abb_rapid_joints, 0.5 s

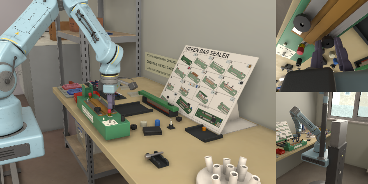R joints -38 46 -65 130 47 55 131, 436 -62 81, 0 0 -100, 58 82 0, 23. Torso joints 457. Base. Camera 79 -977 417, 44 85 -28, 89 -46 0
MoveAbsJ [-38.3,45.6,-64.8,129.5,47.1,55.3,131.2], vmax, fine, tool0;
g_MoveTo 22.6;
Set_torso [457.0];
Set_base [0.0,0.0,0.0];

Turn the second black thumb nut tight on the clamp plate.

MoveAbsJ [-38.2,45.7,-64.6,129.6,47.3,55.2,131.1], vmax, fine, tool0;
g_MoveTo 37.6;
